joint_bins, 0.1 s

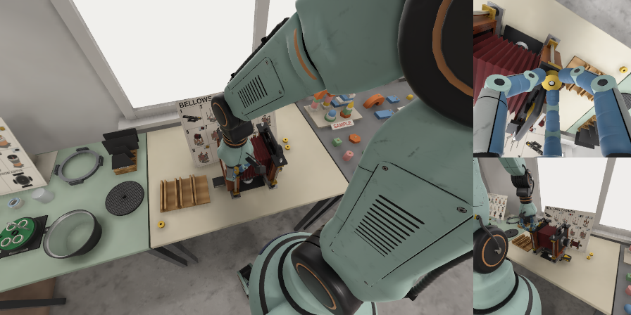R joints -8 -1 136 -1 39 -67, 306 41 256, 1 0 -100, 25 97 0, 19, tips 0 -17 146, 15 9 146, -15 10 146. Torso joints 310. Base. Camera 33 177 771, 50 -26 -83, -46 -89 0

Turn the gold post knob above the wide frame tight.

128 128 128 128 128 132 8 128 125 130 132 130 130 124 131 131 128 128 128 128
